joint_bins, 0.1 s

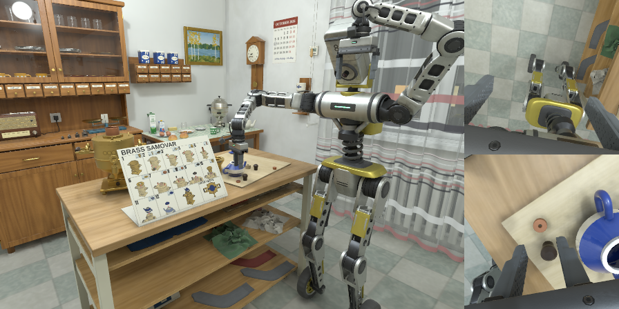R joints 102 68 -122 103 90 -69 41, 411 -360 101, 0 0 -100, -14 -99 0, 36. L joints 158 33 -112 93 146 -107 57, 307 148 528, 0 0 -100, 0 -100 0, 110. Torso joints 464. Base. Camera 1249 662 524, -59 -76 -27, -79 62 -1

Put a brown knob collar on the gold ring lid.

125 126 128 126 127 131 128 83 128 128 128 128 128 128 128 255 128 128 128 128
